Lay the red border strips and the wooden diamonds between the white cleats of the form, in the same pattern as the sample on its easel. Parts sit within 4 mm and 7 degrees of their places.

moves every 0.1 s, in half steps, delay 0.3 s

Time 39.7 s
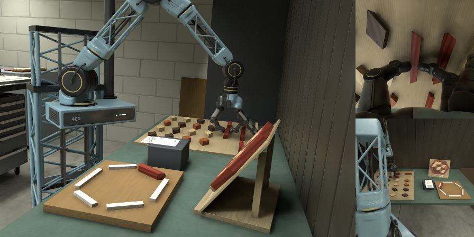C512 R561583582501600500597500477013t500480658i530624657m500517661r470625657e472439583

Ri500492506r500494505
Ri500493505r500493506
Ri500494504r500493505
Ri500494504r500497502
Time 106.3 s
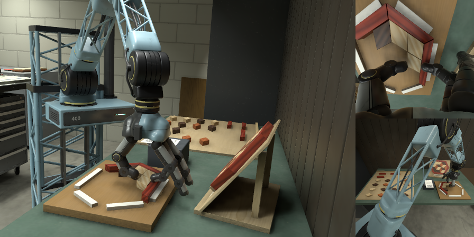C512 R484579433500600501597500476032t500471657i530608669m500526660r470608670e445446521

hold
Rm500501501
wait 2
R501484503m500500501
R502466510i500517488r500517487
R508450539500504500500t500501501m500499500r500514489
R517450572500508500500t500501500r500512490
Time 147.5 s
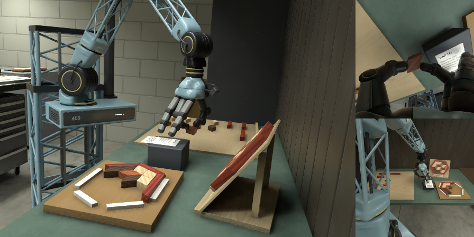C512 R513562503500600501433500426026t500473658i530615665m500522660r470609669e450426572

R450500384500450500500e500518434
R448502383498450499500e498522433
R448504383498452499500
R448506383498452499500
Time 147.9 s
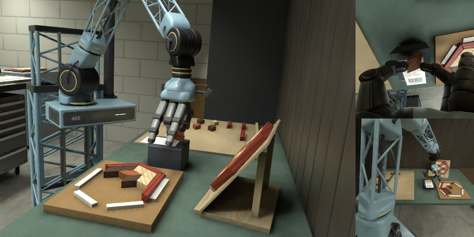C512 R503562481500600501459501409026t500473658i530615665m500522660r470609669e449428561

R450508384498452499500
R449512386500454500500
R451516391500460500500
R457522403498470499500
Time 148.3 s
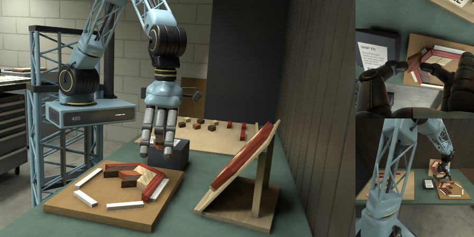C512 R492562457500600501495501400026t500473658i530615665m500522660r470609669e448433545

R467530423498484499500
R475534444498492499500
R488534470
R495526491
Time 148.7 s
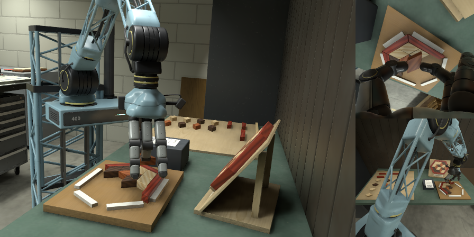C512 R480567432500600501525501403026t500473658i530615665m500522660r470609669e445443525

R500514500
hold
hold
hold
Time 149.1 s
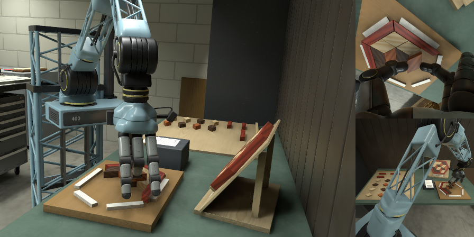C512 R478573427500600501528501404026t500473658i530615665m500522660r470609669e446446521

hold
hold
hold
R500502500
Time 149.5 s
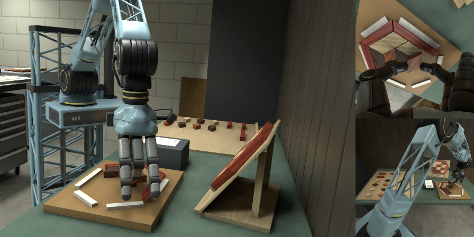C512 R478573427500600500527500404026t500473658i530615665m500522660r470609669e446446521

R501504498500498500500
R499508497
R499508497500498500500
R499508497
R500508500
R502510501
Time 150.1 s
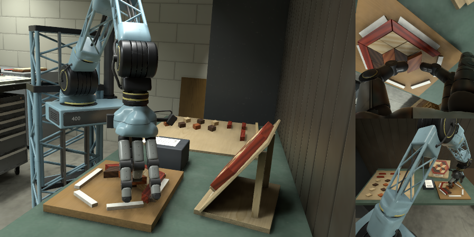C512 R478574426500600501528501404026t500473658i530615665m500522660r470609669e446446521

R501510503
R501512503
R501512503
R501510503
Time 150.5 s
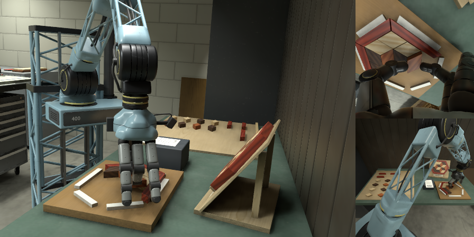C512 R478576426500600501529500404026t500473658i530615665m500522660r470609669e446447520

R500508500
R500506500
hold
hold
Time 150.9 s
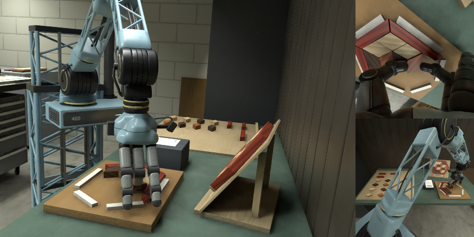C512 R478579427500600501529500404026t500473658i530615665m500522660r470609669e447448520

hold
Rt500502499m500498499
Rt500501500m500499500
Rt500499500m500501500
hold
Rt500498500m500502500
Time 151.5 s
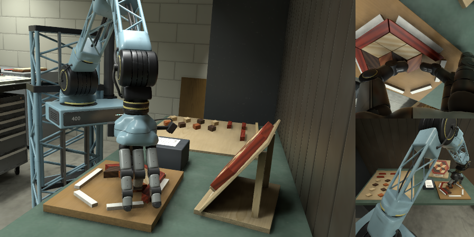C512 R478579426500600501529500404026t500473658i530615665m500522660r470609669e447448519

Rt500498500
Rt500496500m500503500
Rm500503500
Rt500499500i500504497m500503500r500506496
Ri500506495r500511492
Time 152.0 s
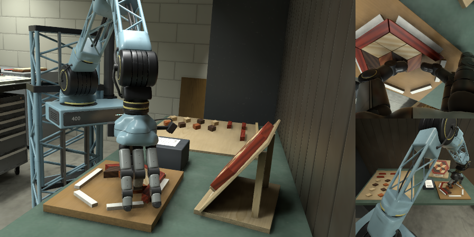C512 R478579426500600501529500404031t500471658i530615665m500524660r470609669e447448519

Rt500501500i500506495r500512491
Ri500505496r500509493
Ri500505496r500506495
hold
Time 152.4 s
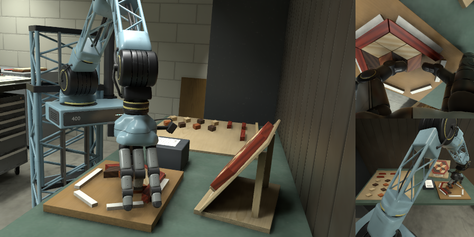C512 R478579426500600501529500404034t500469658i530619662m500527661r470616664e447448519

hold
R501482507r500501499
R505464518500498500500t500501500i500501499
R516454551
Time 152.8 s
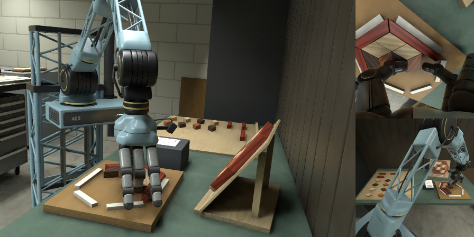C512 R478579426500600501529500404034t500470658i530623658m500527661r470624658e447448519

R528458586500496500500
R539466611500494500500
R543472621500492500500
R543480626502492501500
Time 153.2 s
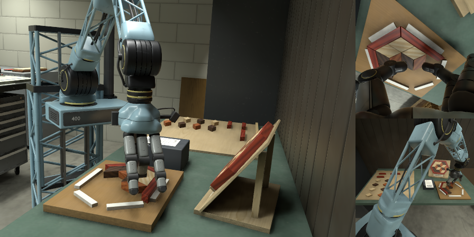C512 R481572434501600500530500404034t500471658i530625657m500527661r470625657e446444524

R542484628502490501500
R542488628502488501500e497466573
R545490627502488501500
R546492628502490501500
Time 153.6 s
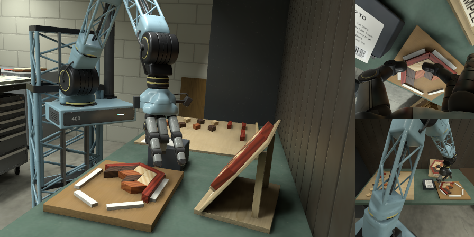C512 R491567462501600500536500407033t500471658i530625657m500527661r470625657e443431545

R543494626502490501500
R542496628502488501500
R544496629502488501500
R544498629500488500500
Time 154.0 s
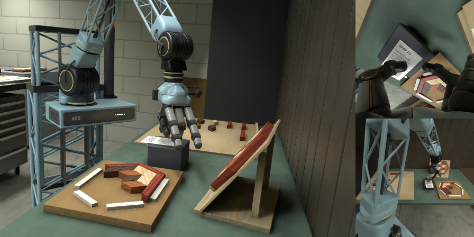C512 R500565486501600500542500409033t500471658i530625657m500527661r470625657e442426556

R543498626500488500500
R545498627502488501500
R545498627502490501500
R544500629502488501500
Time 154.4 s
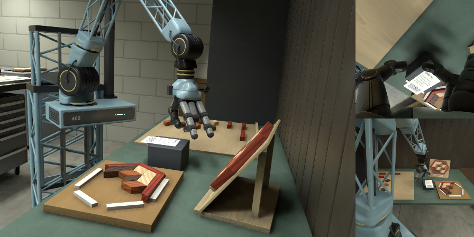C512 R511564516500600499551499414033t500471658i530625657m500527661r470625657e439421571

R542500628502488501500
R543500626503488499500
R543502626501490498500
R544502629501490498500
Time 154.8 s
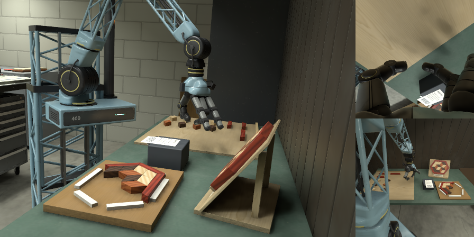C512 R519564540500600500557500418033t500471658i530625657m500527661r470625657e439420577

R544502629500488500500
R545504627502488501500
R543504626502488501500
R543506626501488498500e530514545
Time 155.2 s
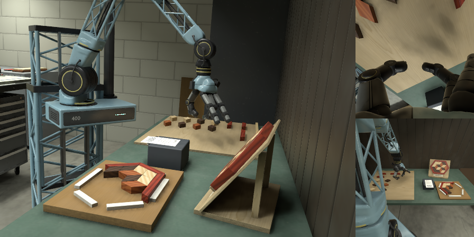C512 R529565566500600499563500423033t500471658i530625657m500527661r470625657e442420585

R544506629501490498500
R542510628503490499500
R544512624503490499500
R539516620501492498500
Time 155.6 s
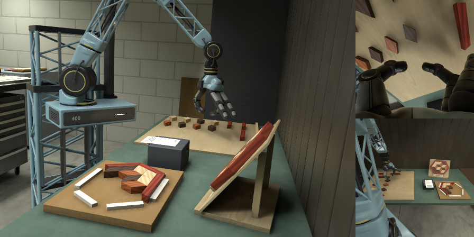C512 R539566593500600499570500429033t500471658i530625657m500527661r470625657e448423593

R538518613501494498500
R531524594
R524528571
R512528541
